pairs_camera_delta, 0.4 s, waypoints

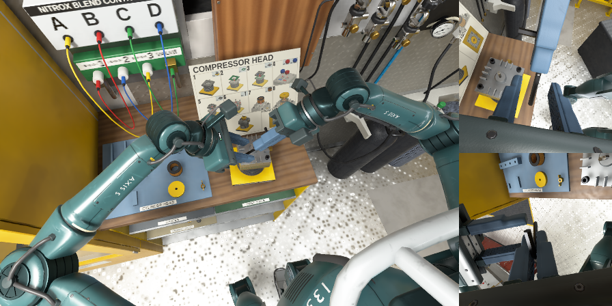R 72 -19 562, -68 46 57, 68 12 72, 5. L 38 -7 566, 69 14 71, 24 88 -40, 34. Base. Camera 807, 0 -42 -91

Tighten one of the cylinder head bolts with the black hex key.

R: position x=+6 y=-4 z=+13 rotation rx=+20.3 ry=-7.4 rz=-21.3 grip=-5 | L: position x=-71 y=+3 z=-35 rotation rx=+0.0 ry=+0.0 rz=+0.0 | base forward=+0 left=+0 turn_left=+0.0
